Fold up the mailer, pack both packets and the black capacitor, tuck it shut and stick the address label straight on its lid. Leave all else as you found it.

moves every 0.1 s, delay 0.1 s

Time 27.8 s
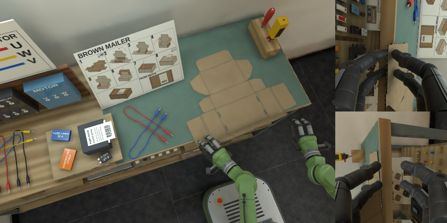C572 R649773323497540591513591460029t518477646i518523647m482523647r482477647e694718209 L541773303444541572484410540004t519508647i518487647m482485650r482512647e571726184

Lt500492497
Lr500491497
L496499503501501500500t500493497i500509496m500515493r500490496
L494499501501503500500t500492497i500511496m500515494r500490496
L493500501501503500500t500491496i500513495m500515494r500488495
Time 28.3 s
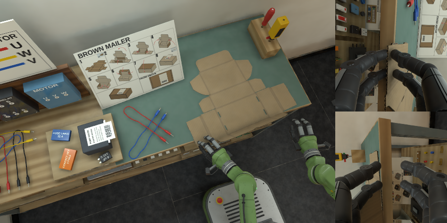C572 R649773323497540591513591460029t518477646i518523647m482523647r482477647e694718209 L541773303445541572484410540000t519505646i518489646m482488647r482510646e571726184

L493500500501503500500t500491496i500515494r500488495
L492500500500504500500t500490495i500517492r500487494
L492500500500504500500t500490495i500518492m500511496r500486494
L495500500t500489494i500520490m500512495r500485492
